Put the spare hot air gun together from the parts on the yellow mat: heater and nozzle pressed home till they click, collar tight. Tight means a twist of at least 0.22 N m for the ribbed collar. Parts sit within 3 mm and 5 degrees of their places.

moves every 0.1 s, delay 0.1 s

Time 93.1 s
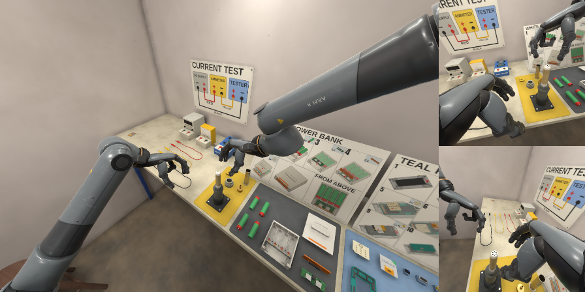C538 R509592342461591489464496593054t517512624i527582624m506582625r487541566e567487272 L461604339540589479453500412060t517492624i527415625m506415625r487460566e398608257 E503538

R535500525e523513507
R535509525499499500500e521517512
R535517524499499499500e518521517
R533527523498499499500e513525521
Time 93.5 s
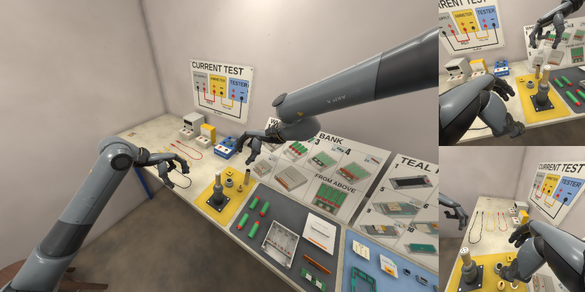C538 R524591353461591486462498593055t517511624i527583624m506583625r487541566e576492275 L461604338540589479453500412060t517492624i527415625m506415625r487460566e398608257 E503538

R529534521e508527524
R521537515e505526522
R512533509500500500500
R505523503
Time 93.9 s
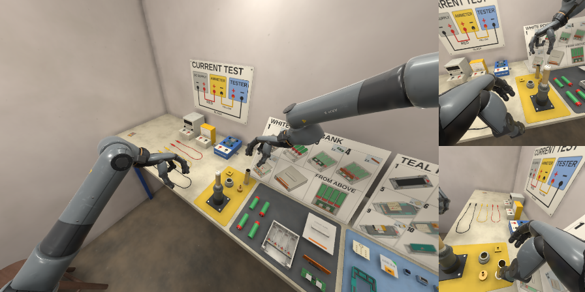C538 R536605361462591483461500592055t517511624i527583624m506583625r487541566e580504284 L461604338540589479453500412060t517492624i527415625m506415625r487460566e398608257 E503538

R501513500
R500506500
R500502500
hold
